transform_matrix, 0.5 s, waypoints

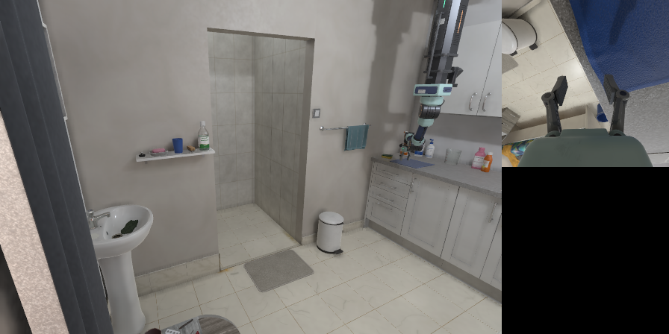R 361 338 977, -1 0 -100, 94 -35 -1, 63. Base. Camera -1976 -1126 1630, 40 87 -30, 91 -42 0
matrix: 0.353 0.936 -0.006 0.361 0.936 -0.353 -0.001 0.338 -0.003 -0.005 -1.000 0.977; gripper: 0.063
base: 0.000 0.000 0.000

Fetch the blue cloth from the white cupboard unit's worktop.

matrix: 0.013 1.000 -0.001 0.430 1.000 -0.013 0.003 0.333 0.003 -0.001 -1.000 0.975
